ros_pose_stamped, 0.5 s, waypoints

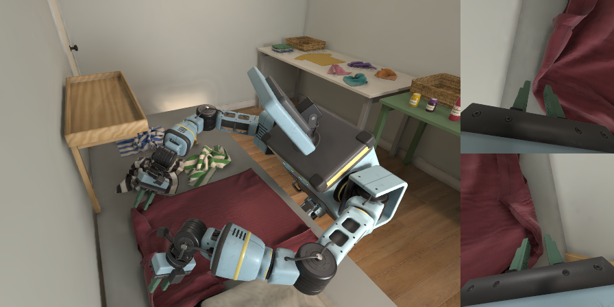R 736 -193 865, 62 25 -74, 77 0 64, 29. L 752 157 868, 50 -9 -86, -86 -8 -50, 27. Base. Camera 758 635 1611, -36 -75 -56, -90 43 0
right_pose: {position: {x: 0.7362, y: -0.1933, z: 0.8645}, orientation: {x: 0.628, y: 0.690, z: 0.324, w: 0.156}}
right_gripper: {position: 0.0289}
left_pose: {position: {x: 0.7522, y: 0.1575, z: 0.8683}, orientation: {x: -0.700, y: 0.662, z: -0.223, w: 0.144}}
left_gripper: {position: 0.0275}
base: {forward: 0.0000, left: 0.0000, turn_left: 0.000}

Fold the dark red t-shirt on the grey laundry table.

right_pose: {position: {x: 0.6825, y: -0.1896, z: 0.9045}, orientation: {x: 0.628, y: 0.691, z: 0.323, w: 0.155}}
left_pose: {position: {x: 0.7075, y: 0.1568, z: 0.9283}, orientation: {x: -0.763, y: 0.590, z: -0.231, w: 0.127}}
left_gripper: {position: 0.0302}
base: {forward: -0.0006, left: 0.0000, turn_left: 0.000}
